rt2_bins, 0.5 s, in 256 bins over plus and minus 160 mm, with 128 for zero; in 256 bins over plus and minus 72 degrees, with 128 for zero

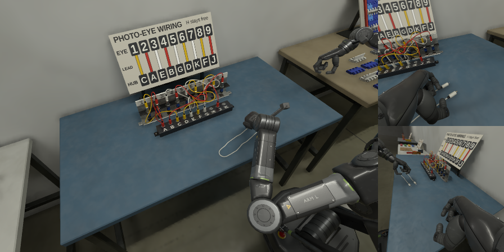R 433 -269 164, -27 38 -88, 82 58 0, 9, tips 17 30 106, 18 64 107, 6 44 74, -10 40 66, -21 39 60. L 439 178 78, -5 -46 -88, -99 10 1, 13, tips 18 -27 106, 18 -66 108, 7 -43 74, -10 -41 66, -21 -39 60. Base. Camera 100 777 785, 57 -36 -74, -58 -81 -6

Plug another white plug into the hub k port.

0 128 128 128 128 128 128 230 128 128 128 128 128 128 128 128 128 128 128 128 128 128 128 128 116 94 128 128 141 221 128 128 128 128 128 128 128 128 128 128 128 128 128 128 128 128 128 128
